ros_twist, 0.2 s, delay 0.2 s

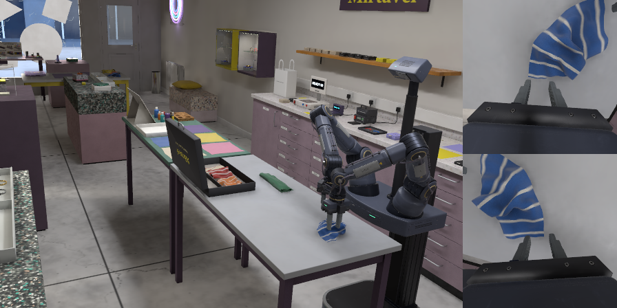R 409 2 920, 2 2 -100, 45 -89 0, 38. L 501 163 919, 0 0 -100, -100 0 0, 37. Base. Camera 1681 1518 1774, -43 -85 -30, -90 44 4

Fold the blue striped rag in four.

right_twist: {linear: {x: -0.014, y: 0.030, z: -0.098}, angular: {x: 0.02, y: 0.00, z: -0.03}}
right_gripper: {position: 0.038}
left_twist: {linear: {x: -0.001, y: -0.023, z: -0.093}, angular: {x: 0.00, y: 0.00, z: 0.00}}
left_gripper: {position: 0.037}
cmd_vel: {linear: {x: 0.000, y: 0.000}, angular: {z: 0.00}}
